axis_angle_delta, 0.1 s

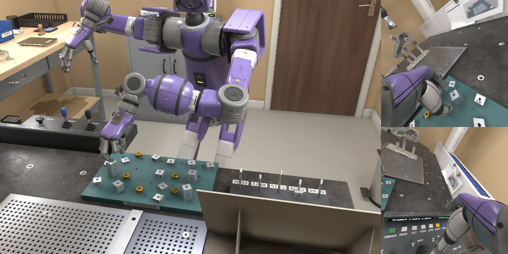R 351 -333 272, 0 0 -100, 95 -30 0, 96, tips 15 -12 123, 21 106 124, 4 106 125, -13 107 122. L 556 -21 99, 0 0 -100, -99 10 0, 33, tips 15 -23 125, 24 -71 126, 6 -70 125, -10 -40 66. Camera 1225 640 695, -76 -44 -48, -50 87 -1

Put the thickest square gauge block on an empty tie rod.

right position: 0.0 0.0 0.0; rotation: 0.87 -0.33 0.37 0.1
left position: 0.5 -1.5 -0.6; rotation: 0.13 0.10 -0.99 0.8; gripper: 3.3; thumb: 0.0 0.0 0.0; index: 0.0 0.0 0.0; middle: 0.0 0.0 0.0; ring: 0.0 0.0 -0.1
